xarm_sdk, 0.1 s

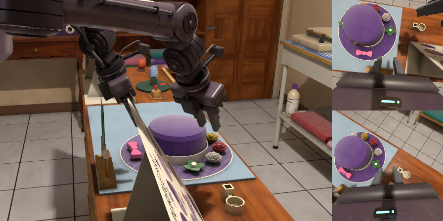R 608 -55 182, 31 39 -87, 79 -62 0, 28. L 437 -8 171, 39 10 -92, 28 -96 1, 32. Base. Camera 517 -929 546, -1 93 -36, 100 2 2
right.set_servo_cartesian([608.0, -54.8, 181.9, 180.0, -30.0, 52.0])
right.set_gripper_position(215)
left.set_servo_cartesian([436.9, -7.7, 171.2, 179.3, -23.7, 16.5])
left.set_gripper_position(247)
base.move(0.0, 0.0, 0.0)

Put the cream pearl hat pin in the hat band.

right.set_servo_cartesian([607.6, -54.7, 182.8, 179.9, -30.0, 52.1])
left.set_servo_cartesian([402.7, -43.8, 167.2, 179.8, -22.8, 22.8])
